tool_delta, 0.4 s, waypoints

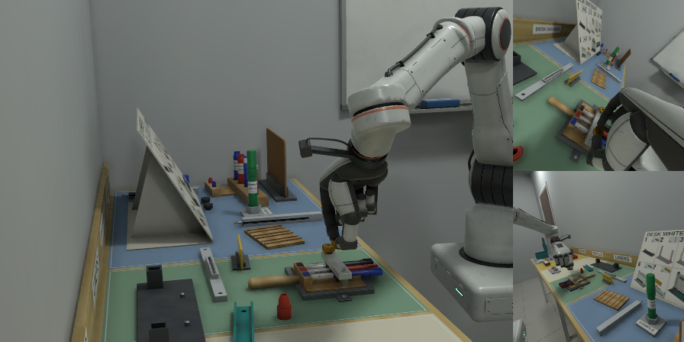R 136 399 1181, -2 100 -1, -16 0 99, 9, tips 25 44 154, 25 85 156, 9 63 89, -15 60 79, -31 59 72. Base. Camera 483, -1 21 98, 100 3 0

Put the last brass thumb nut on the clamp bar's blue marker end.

R490497528500498498491t500505498i501495498m500499500r500500500l501500500 B500500500
